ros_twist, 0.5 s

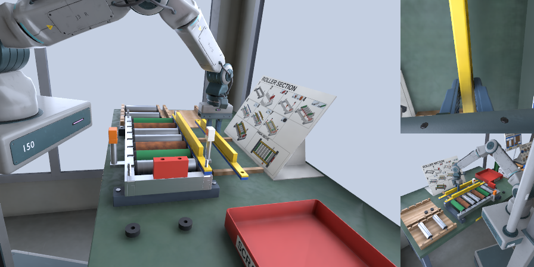R 579 289 55, 0 1 -100, -93 -37 0, 20. Base. Camera 601 -544 367, -7 94 -34, 99 11 9

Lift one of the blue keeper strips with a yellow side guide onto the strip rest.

twist: {linear: {x: 0.001, y: -0.001, z: -0.053}, angular: {x: 0.00, y: 0.00, z: 0.00}}
gripper: {position: 0.000}
cmd_vel: {linear: {x: 0.000, y: 0.000}, angular: {z: 0.000}}
